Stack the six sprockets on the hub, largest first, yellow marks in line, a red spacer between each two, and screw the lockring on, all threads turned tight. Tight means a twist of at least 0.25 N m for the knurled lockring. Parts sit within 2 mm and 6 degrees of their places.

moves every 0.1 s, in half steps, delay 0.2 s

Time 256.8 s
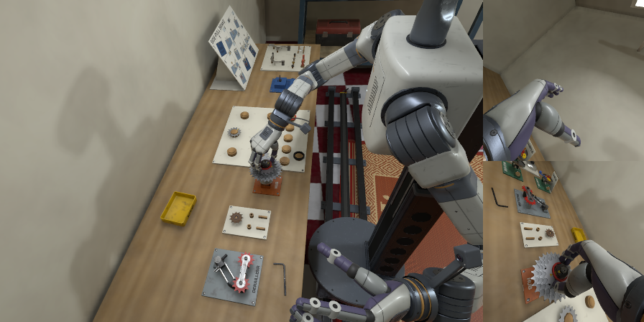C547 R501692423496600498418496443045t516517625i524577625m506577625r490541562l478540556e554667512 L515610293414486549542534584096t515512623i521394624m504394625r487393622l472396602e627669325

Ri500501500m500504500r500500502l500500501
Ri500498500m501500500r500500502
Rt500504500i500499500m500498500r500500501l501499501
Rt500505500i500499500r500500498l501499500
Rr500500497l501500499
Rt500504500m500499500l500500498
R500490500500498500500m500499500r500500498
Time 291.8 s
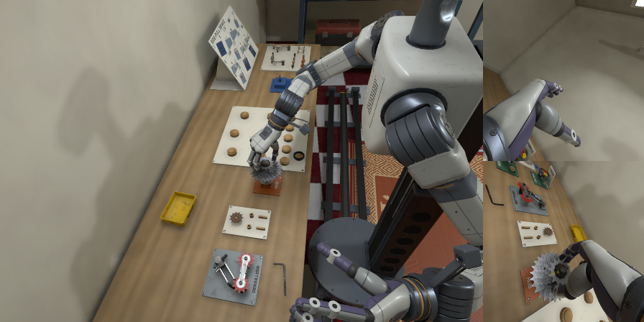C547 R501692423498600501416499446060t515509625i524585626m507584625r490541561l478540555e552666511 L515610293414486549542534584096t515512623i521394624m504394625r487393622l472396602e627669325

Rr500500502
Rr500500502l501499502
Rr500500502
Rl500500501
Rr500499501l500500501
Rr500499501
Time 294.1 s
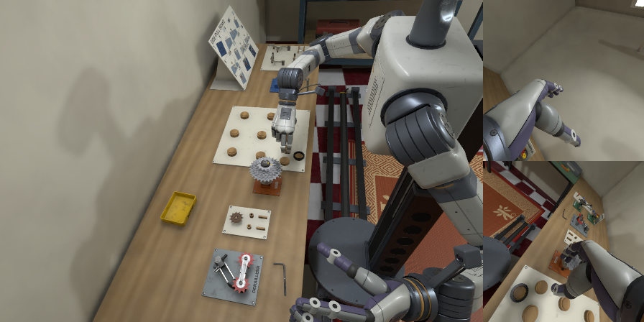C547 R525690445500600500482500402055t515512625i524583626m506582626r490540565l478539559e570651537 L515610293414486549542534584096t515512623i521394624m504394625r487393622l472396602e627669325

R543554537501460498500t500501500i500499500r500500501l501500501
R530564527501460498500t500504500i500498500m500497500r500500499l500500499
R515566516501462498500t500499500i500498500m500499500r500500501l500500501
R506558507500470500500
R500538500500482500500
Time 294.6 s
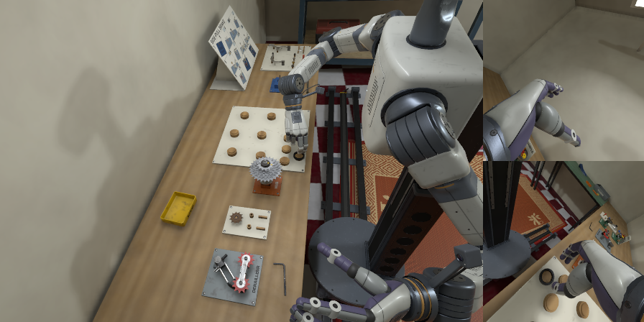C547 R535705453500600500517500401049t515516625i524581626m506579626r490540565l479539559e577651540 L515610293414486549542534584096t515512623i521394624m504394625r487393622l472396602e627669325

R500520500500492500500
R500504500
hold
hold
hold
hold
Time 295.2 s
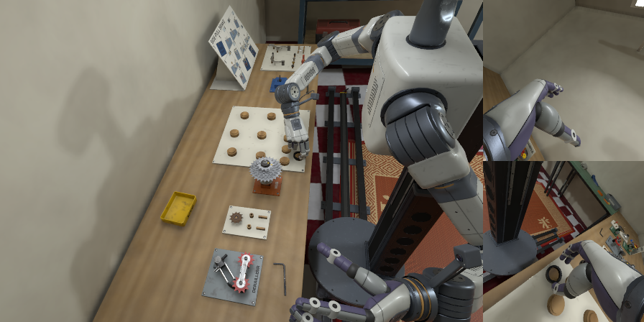C547 R535710453500600500525500403051t515514625i524580626m506579626r490540566l479539560e576653539 L515610293414486549542534584096t515512623i521394624m504394625r487393622l472396602e627669325

hold
R499516502
R498530504
R498538504
R498532504
R500520500
R500510500
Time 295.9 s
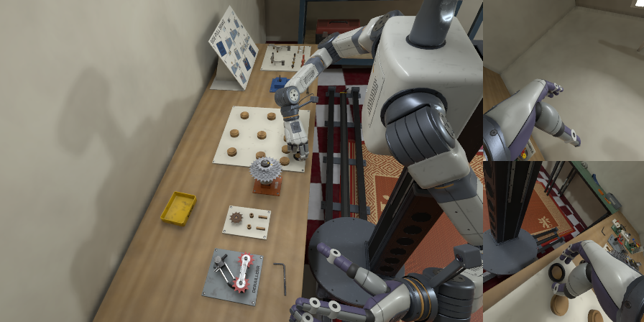C547 R535715454500600500525500403051t515514625i524580626m506579626r490540566l479539560e577655538 L515610293414486549542534584096t515512623i521394624m504394625r487393622l472396602e627669325

hold
hold
Rt500505500i500495500m500495500
hold
Ri500495500m500494500
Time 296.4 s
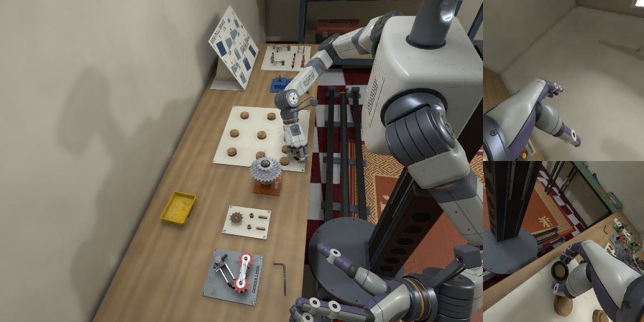C547 R535717454500600500525500403049t515515625i524579626m506578626r490540566l479539560e577655537 L515610293414486549542534584096t515512623i521394624m504394625r487393622l472396602e627669325

Rt500504500i500494500m500494500
Rt500504500m500494500
Rt500501500i500499500m500499500
Rt500506499i500498499m500497498r500500499l500500499
Rr500500497l500500497
Rt500508499i500496500m500495499l501500497
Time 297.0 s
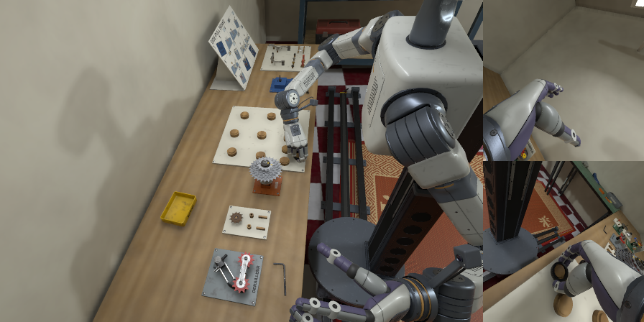C547 R535717454500600500525500403039t515518625i524573626m506572626r490540566l479539560e577655537 L515610293414486549542534584096t515512623i521394624m504394625r487393622l472396602e627669325

Rt500507499i499495500r500500497
Rr500500497l501501498
hold
hold
R500498500t501507499i500496499r500501498l500501498
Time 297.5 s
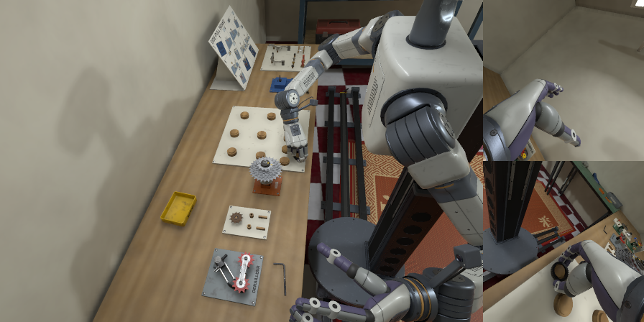C547 R535717454500600500525500403038t515519625i524573626m506572626r490540561l479540555e577655537 L515610293414486549542534584096t515512623i521394624m504394625r487393622l472396602e627669325

R500496500
R500496500
R500496500
R500496500
hold
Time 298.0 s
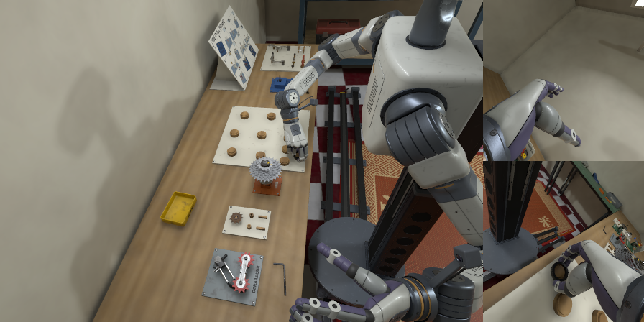C547 R535717454500600500525500403038t515519625i524573626m506572626r490541559l479541553e577655538 L515610293414486549542534584096t515512623i521394624m504394625r487393622l472396602e627669325

hold
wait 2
R500492500e494490504
R500484500500496500500
R500474500500486500500
R500468500500474500500
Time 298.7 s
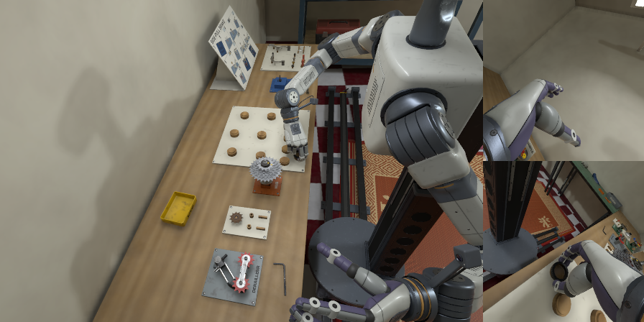C547 R535715454500600500526500403038t515519625i524573626m506571626r490541559l479541553e576654538 L515610293414486549542534584096t515512623i521394624m504394625r487393622l472396602e627669325

R495464496502466501500
R491466491503462499500
R488472488501462498500
R484476486501462498500
R481478483500462500500
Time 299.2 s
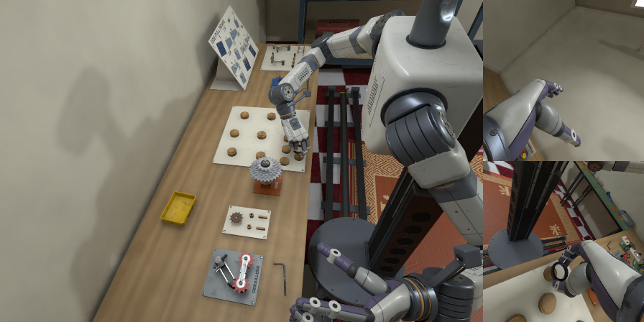C547 R533707452500600501552500414038t515519625i524573626m506571626r490541559l479541553e567652535 L515610293414486549542534584096t515512623i521394624m504394625r487393622l472396602e627669325

R479478479502460501500
R478478477502462501500
R478478477501462498500
R477478479501462498500
R479478479500462500500
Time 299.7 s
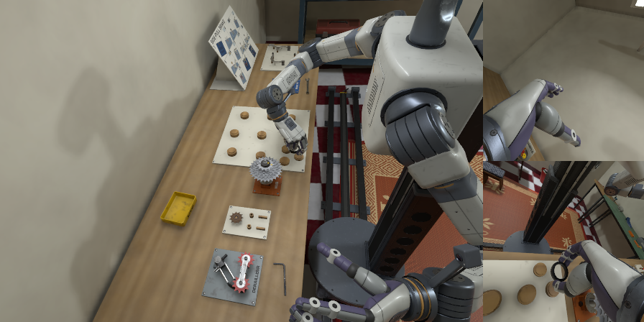C547 R528701447500600501577501436038t515519625i524573626m506571626r490541559l479541553e553652526 L515610293414486549542534584096t515512623i521394624m504394625r487393622l472396602e627669325

R479480479502462501500
R479480479502462501500
R478478477502462501500
R477478479500462500500e453478453
R477478479501460498500e450466455
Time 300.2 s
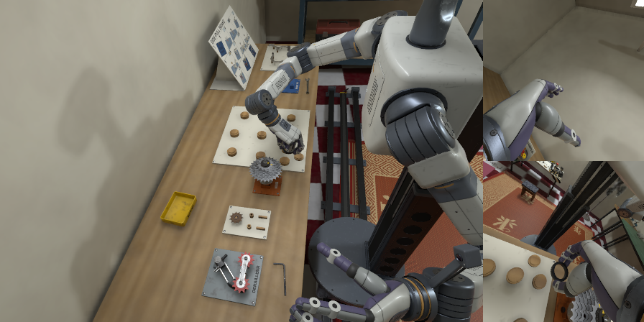C547 R523696442499600502594501465038t515519625i524573626m506571626r490541559l479541553e540649514 L515610293414486549542534584096t515512623i521394624m504394625r487393622l472396602e627669325

R477478479501462498500e451456458
R478478477502462501500e452450456
R478478477502462501500e454446455
R479480479502462501500e458442457
R479478479500462500500e463446455
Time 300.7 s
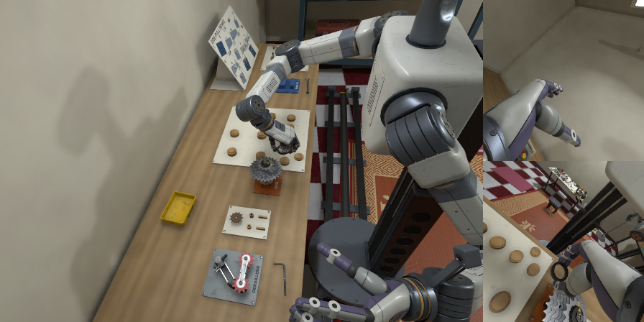C547 R517690437499600502600501499038t515519625i524573626m506571626r490541559l479541553e528639503 L515610293414486549542534584096t515512623i521394624m504394625r487393622l472396602e627669325

R479478479500462500500e467448452
R479480479500462500500e469446451
R481482483500468500500e475446458
R484486486500476500500e481450465
R491492491500486500500
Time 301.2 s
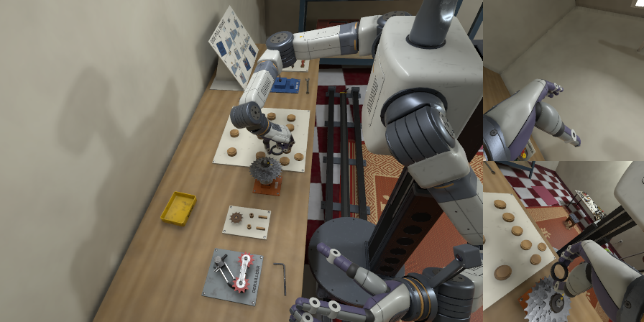C547 R511685432498600502595501530038t515519625i524573626m506571626r490541559l479541553e520625492 L515610293414486549542534584096t515512623i521394624m504394625r487393622l472396602e627669325

hold
hold
hold
R486500487e495488482
R471502472e491492461
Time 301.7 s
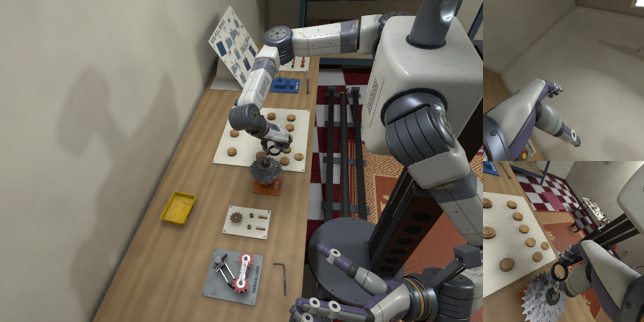C547 R510684431498600502593501536038t515519625i524573626m506571626r490541559l479541553e519621489 L515610293414486549542534584096t515512623i521394624m504394625r487393622l472396602e627669325

R458504461499500497500e491498448
R460508462
R470514473
R486520487e502522481
R496518498
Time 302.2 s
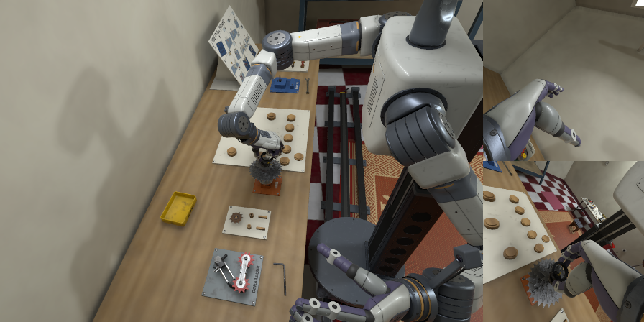C547 R502686423500600502593499536038t515519625i524573626m506571626r490541559l479541553e517621478 L515610293414486549542534584096t515512623i521394624m504394625r487393622l472396602e627669325

hold
hold
hold
hold
R498502499
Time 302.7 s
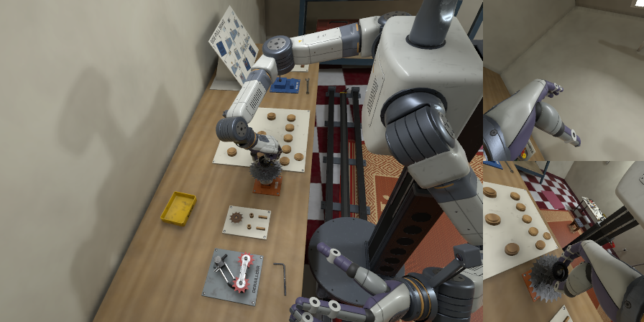C547 R501688423500600501593500536038t515519625i524573626m506571626r490541559l479541553e517624478 L515610293414486549542534584096t515512623i521394624m504394625r487393622l472396602e627669325

R497504501
R497506501
hold
R500504500
R501502498
hold
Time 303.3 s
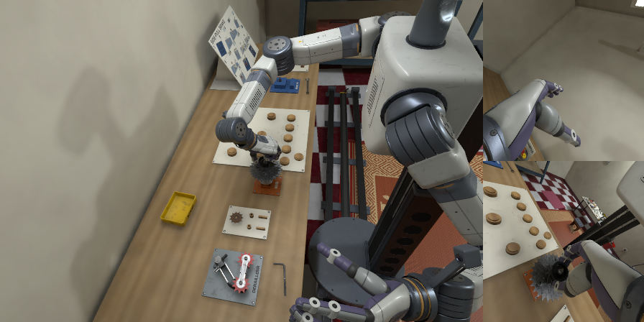C547 R501689423500600501593500536038t515519625i524573626m506571626r490541559l479541553e517624477 L515610293414486549542534584096t515512623i521394624m504394625r487393622l472396602e627669325

R503500499
R502502501
hold
R497502501
hold
